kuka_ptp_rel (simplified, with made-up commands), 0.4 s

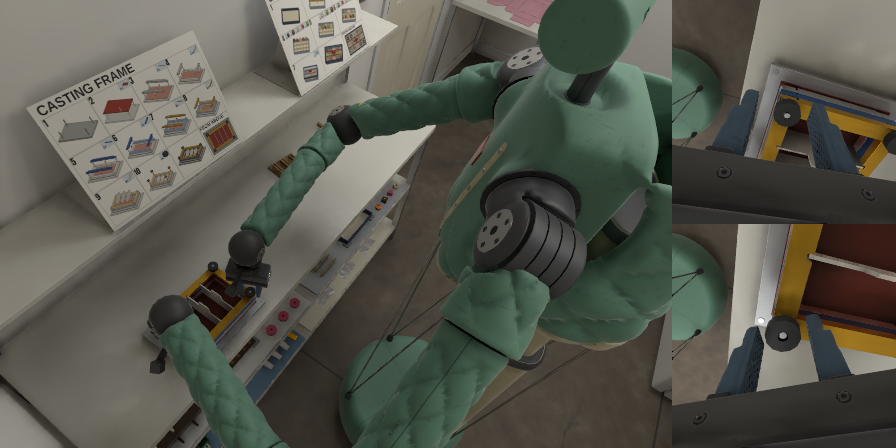R joints 52 14 -87 95 52 -87 -18, 603 157 898, 0 0 -100, 99 15 0, 39. L joints 21 51 -37 105 52 -90 -69, 664 393 932, -1 0 -100, 97 -22 -1, 45. Torso joints 942. Base. Camera 308 741 2027, 10 -62 -78, -95 -29 12

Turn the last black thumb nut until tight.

R: PTP_REL {A1 6.76, A2 -0.13, A3 -8.13, A4 0.13, A5 5.47, A6 6.04, A7 -44.53}
L: PTP_REL {A1 -0.02, A2 0.03, A3 0.02, A4 0.06, A5 0.00, A6 -0.01, A7 0.03}
